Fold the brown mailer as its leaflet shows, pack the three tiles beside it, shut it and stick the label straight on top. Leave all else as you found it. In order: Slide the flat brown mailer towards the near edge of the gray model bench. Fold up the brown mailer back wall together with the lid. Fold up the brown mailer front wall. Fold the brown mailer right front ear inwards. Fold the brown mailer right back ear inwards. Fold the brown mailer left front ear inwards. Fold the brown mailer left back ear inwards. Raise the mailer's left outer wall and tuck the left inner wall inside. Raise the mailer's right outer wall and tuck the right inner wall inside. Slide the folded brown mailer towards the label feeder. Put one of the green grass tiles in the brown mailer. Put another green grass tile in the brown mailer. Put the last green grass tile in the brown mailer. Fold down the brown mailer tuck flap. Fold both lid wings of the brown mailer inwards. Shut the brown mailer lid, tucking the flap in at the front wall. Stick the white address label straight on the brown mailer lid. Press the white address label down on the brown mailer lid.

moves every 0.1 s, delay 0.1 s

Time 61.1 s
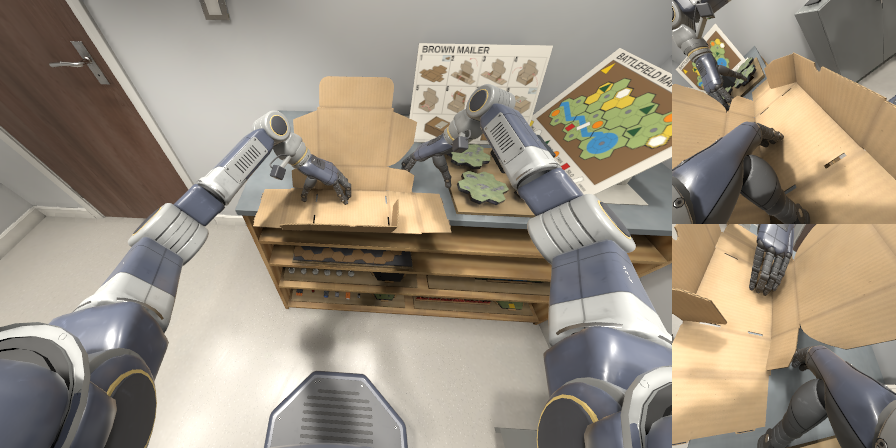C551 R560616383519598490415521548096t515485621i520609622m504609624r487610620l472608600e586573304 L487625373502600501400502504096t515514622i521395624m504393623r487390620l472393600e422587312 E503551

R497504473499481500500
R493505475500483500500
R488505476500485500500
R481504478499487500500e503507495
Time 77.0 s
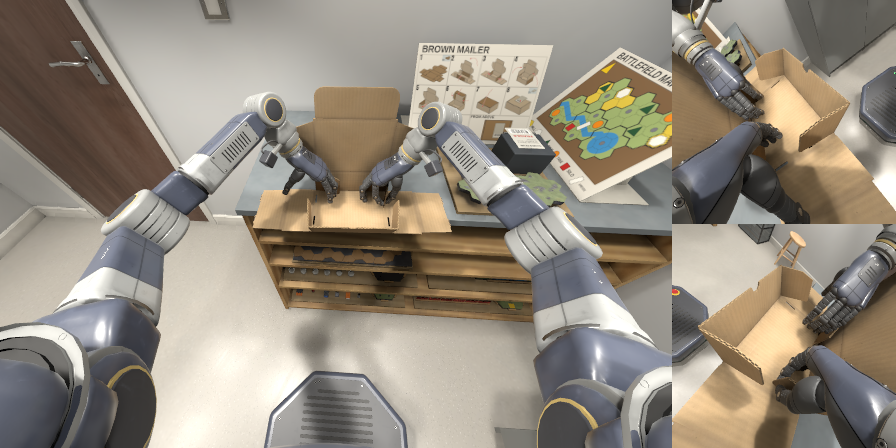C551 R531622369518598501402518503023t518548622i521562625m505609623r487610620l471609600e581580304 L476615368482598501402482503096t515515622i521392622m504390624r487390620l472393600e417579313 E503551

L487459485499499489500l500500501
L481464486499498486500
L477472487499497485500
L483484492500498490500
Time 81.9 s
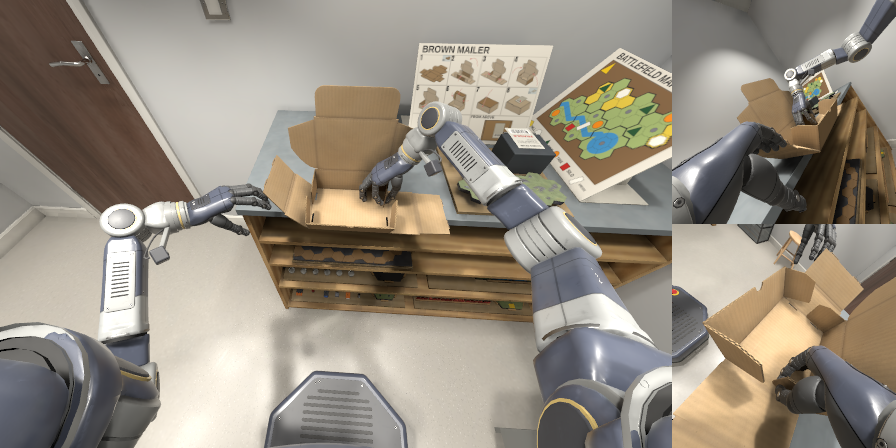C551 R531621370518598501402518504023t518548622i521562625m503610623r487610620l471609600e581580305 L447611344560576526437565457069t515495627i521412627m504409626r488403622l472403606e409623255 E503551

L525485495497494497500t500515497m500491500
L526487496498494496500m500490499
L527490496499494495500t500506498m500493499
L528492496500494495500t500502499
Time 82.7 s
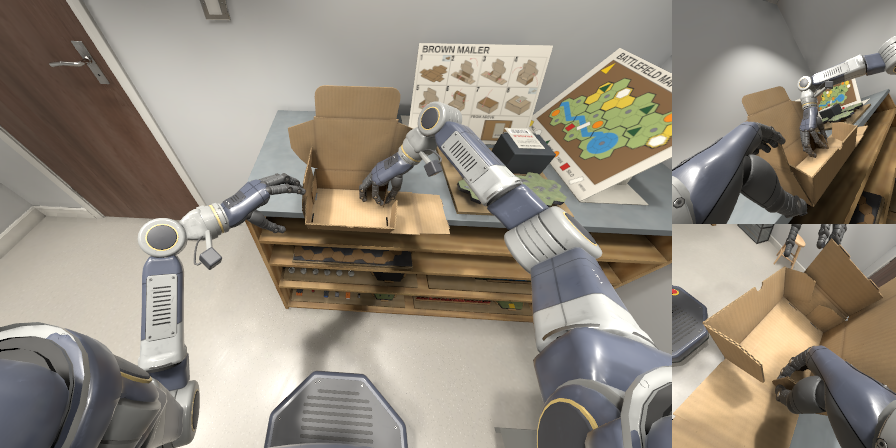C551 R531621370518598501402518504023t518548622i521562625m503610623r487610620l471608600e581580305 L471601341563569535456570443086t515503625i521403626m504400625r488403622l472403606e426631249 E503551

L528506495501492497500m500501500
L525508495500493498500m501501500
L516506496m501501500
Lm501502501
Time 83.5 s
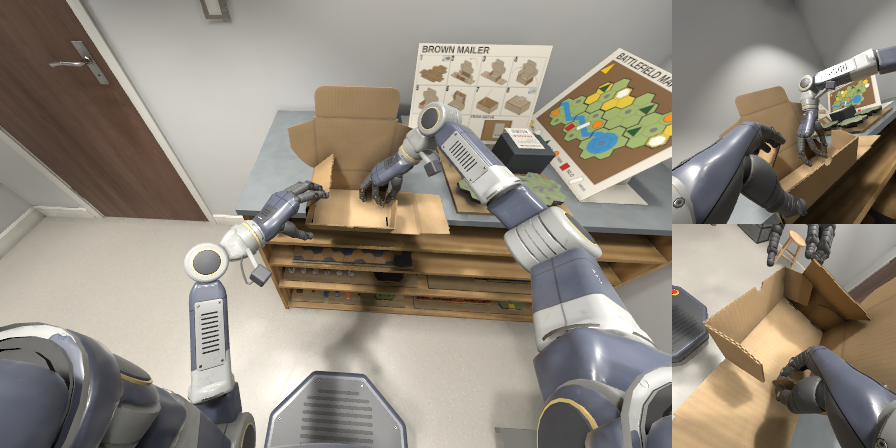C551 R531622370518598501402518504023t518548622i521562625m503611623r487610620l471609600e581580305 L484604340562565544468573439086t515503625i521403626m504401625r488403622l472403606e450632239 E503551

L500501501m500504500
L500501508498501502500
L501502517496502503500m500504500e440499525
L500503522495502504500m500501500e433493532
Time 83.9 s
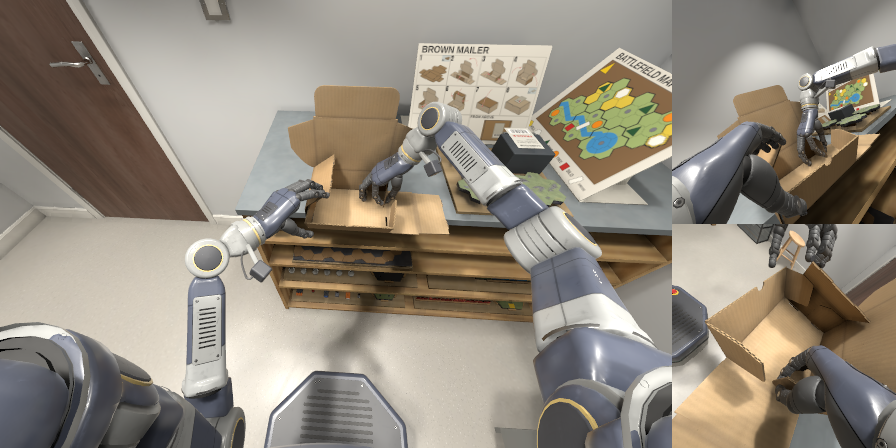C551 R531622370518598501402518504024t518548622i521562625m502612622r487610620l471608600e581580305 L484604342562566542466571439082t515503625i521407626m504404625r488403622l472403606e445633242 E503551

L500503523495502504500i500494499m500499500e444488534
L503502522496502503500i500492498
L504503520496502505500i499491498
L508505514495500510500i499496499
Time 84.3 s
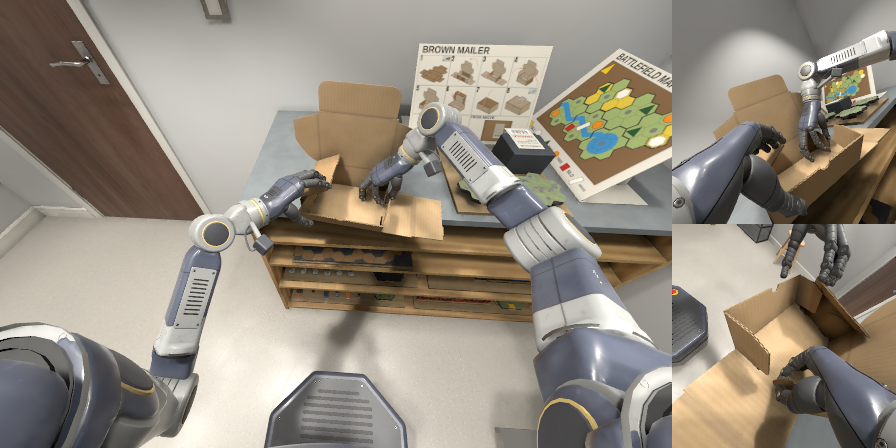C551 R531622370518598501402518504025t518548622i521562625m502613622r487610620l471609600e581580305 L484605351559572535460565435085t515503625i522403625m504403625r488403622l472403606e421629255 E503551

L511507508494499514500
L512510503494499517500i500501500
L511513502494500518500i500503501
L509515501493502518500
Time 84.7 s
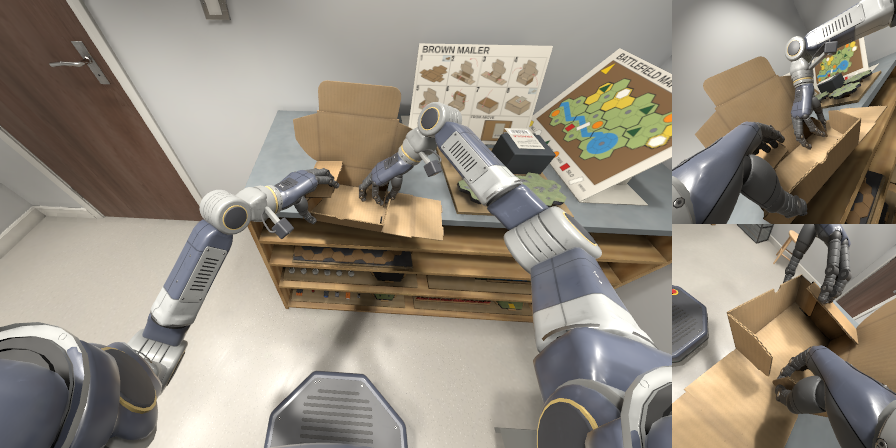C551 R531622370518598501402518504025t518548622i521562625m502613622r487610620l471609600e581580305 L487609354542586530448549430087t515503625i521401625m504401625r488403622l472403606e413622269 E503551

L505518501492504518500
L499519501491506518500m500504502
L494519501490508517500m500505502
L491518501490512513500m500507503e489478522
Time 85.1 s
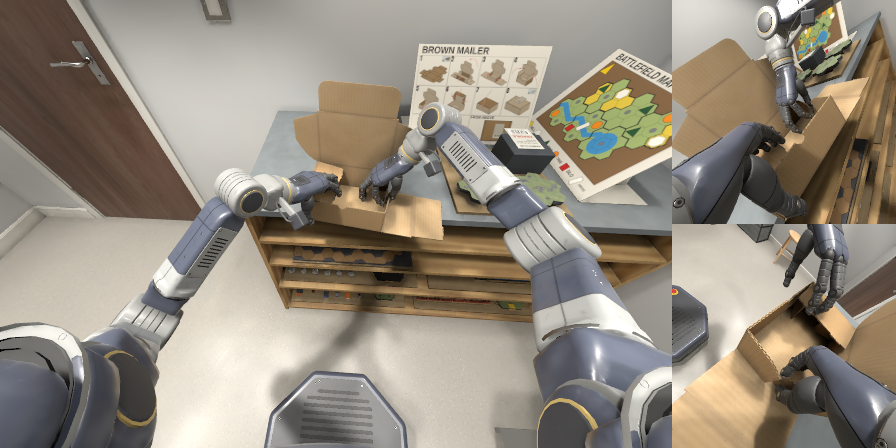C551 R531622370519598501402519504025t518548622i521562625m502613622r487610620l471609600e581580305 L487612355521595521434530431087t515503625i521403626m504398624r488401621l472403606e410614283 E503551

L489519501490516510500m500510504
L489520502490518510500m501513504r500505501
L490520504490518510500m501517504
L491521505489519510500i499505501m502520504r500507502
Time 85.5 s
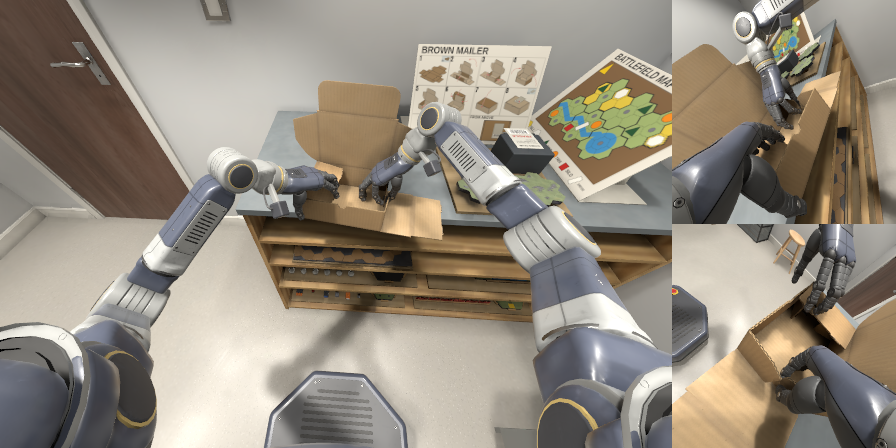C551 R531621371519598501402519504025t517548622i521562625m502613622r487610620l471608600e581580306 L483612356516598515417522448092t515503625i522399625m503392623r487399621l472403606e405606289 E503551

L491522507489519511500i499507501m502522504r500507502
L492525510490519512500i499508501m503525504r500507502
L492527513491519513500i499509501m502526503r500507502
L492530515491519513500i499510501m502528503r500507502
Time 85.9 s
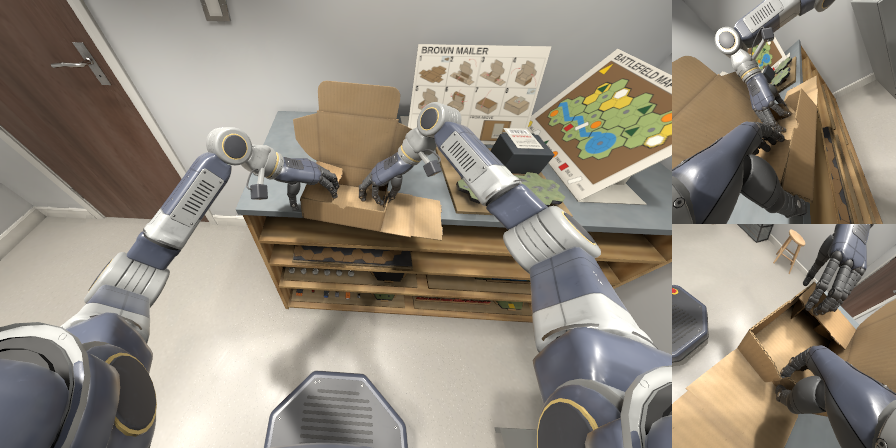C551 R531621371519598501402519504025t517548622i521562625m502613622r487610620l471609600e580580306 L481611360514598510405517473091t515503625i522399624m504394624r488402621l472403606e405600297 E503551

L492533518491518514500m501529503
L491536520492518516500i498510502m500529503r499505501
L489539521493516517500i498510502m499530502
Rt501506497 L489540516494509516500i497510502m498531502
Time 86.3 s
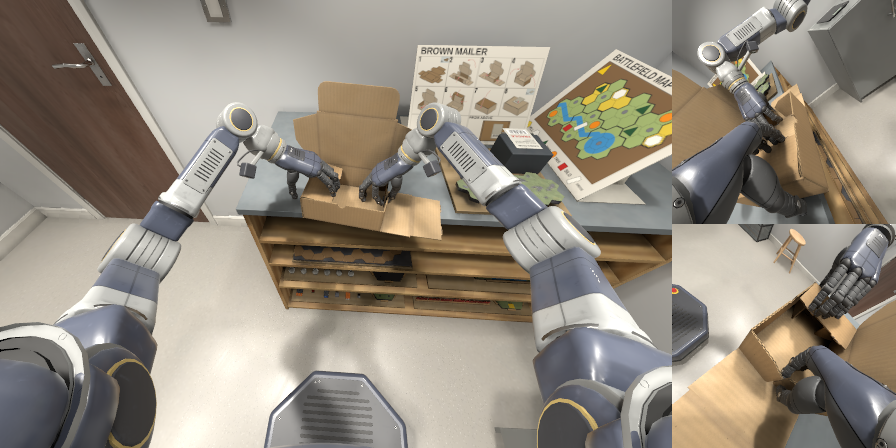C551 R531622371519598501402519504025t516548622i521562625m502614622r487610620l471609600e580580307 L480610367513599505401513503090t515503625i523400624m506397625r489403621l472403606e411592307 E503551

Rt501505498 Li496513503m498531501r497504502
Rt501505498
Rt502506497i500491497 Li496515503m498532500
Rt502508497 Lt501493500i498504502m498511502r500499500l500506502
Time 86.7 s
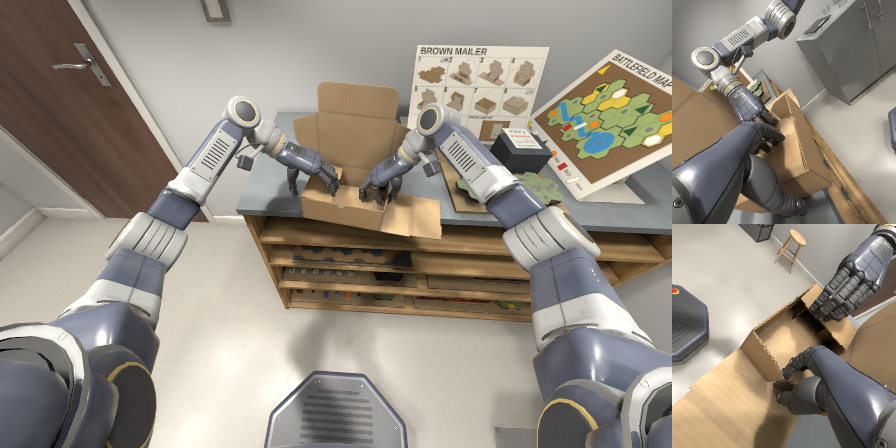C551 R531621371519598501402519504026t516545622i521560625m503612622r487610620l471608600e580580308 L480610368514599503401513510090t515503624i523399624m506397625r487402622l472403606e414588311 E503551

Rt503509496i499491497m502498501 Lt503480501i499502501m499500500r501500500l496505502
Lt503473501l497512504
Lt502473500i498507502r500503501l498512503
Lt502476498l499512503
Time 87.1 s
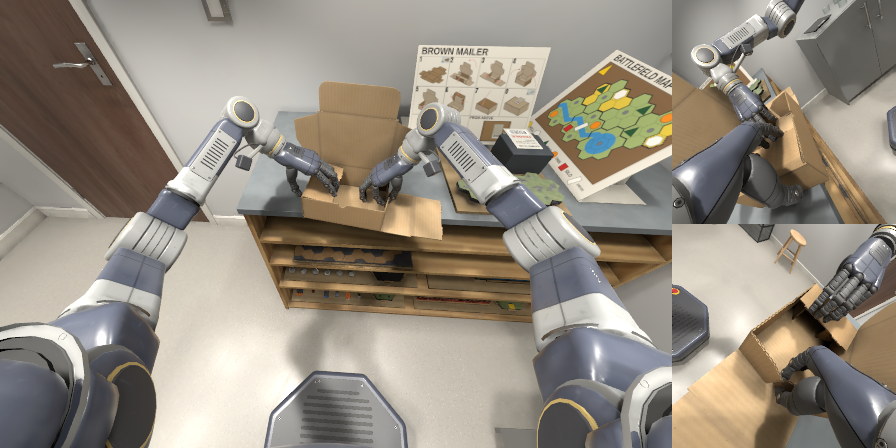C551 R532621371519598501402519504025t516545622i520560625m503610623r487610620l471609600e581580307 L479611369514599502401513510078t518483626i525390622m507388622r488394619l470415611e415588310 E503551

Lt503477496r499506502l499512502
Lt503475495i498507503m498507503l499512501
Ll499513501
Lt502476494i498508503l499513501
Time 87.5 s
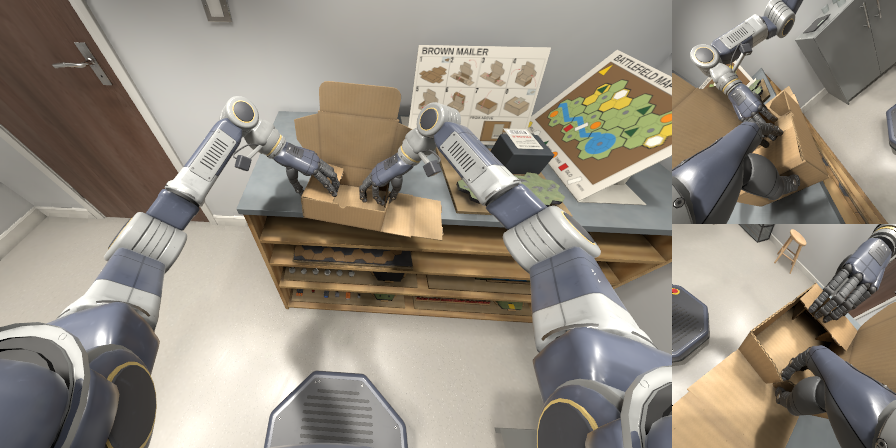C551 R532621371519598501402519504025t516545622i520560625m503610623r487610620l471608600e581580307 L478611369513599503401513510071t519473626i525387621m508386622r489392619l469420612e414588310 E503551

Ll498513501
Lr499507502
Li499506502m498507502
hold
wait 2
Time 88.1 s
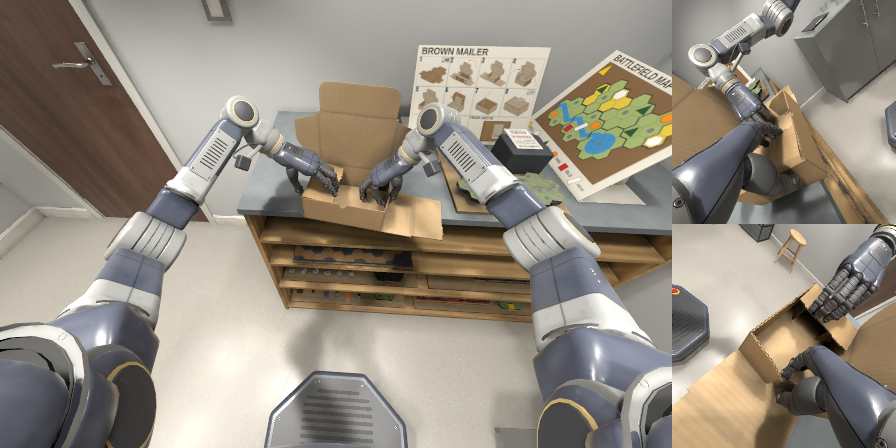C551 R532621371519598501402519504025t516545622i520560625m503610623r487610620l471608600e581580307 L478611369512599504401512511071t519472626i525386620m508386621r489392619l469420612e414588310 E503551

L500534505
hold
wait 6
L500527503496496510500
R502507502498499497500 L500519502497497508500e499498500
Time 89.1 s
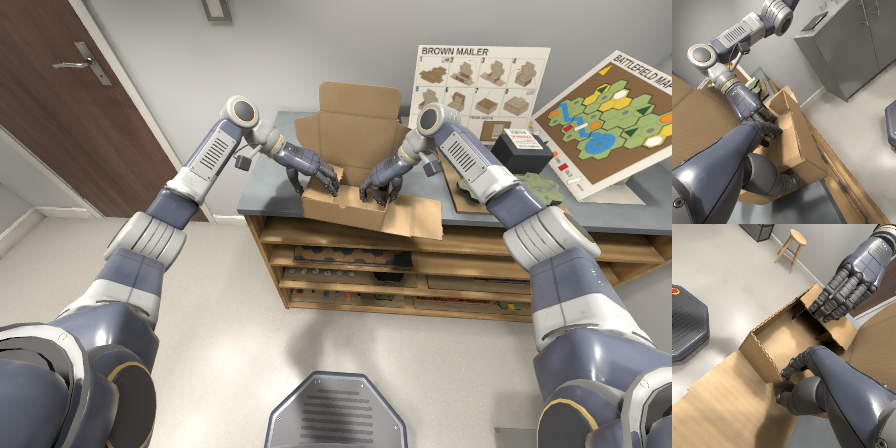C551 R532621371519598501402519504025t516545622i520560625m503610623r487610620l471609600e581580307 L478611369512599504401512511071t519472626i525386620m508385621r488392619l469420612e414588310 E503551

R502507502 L500512502498498506500
R502507501498500496500 L500506501499498504500
R502507501t502510496 L500504500499498503500
Rt502512495 L500502500499498502500i499505502r500504501
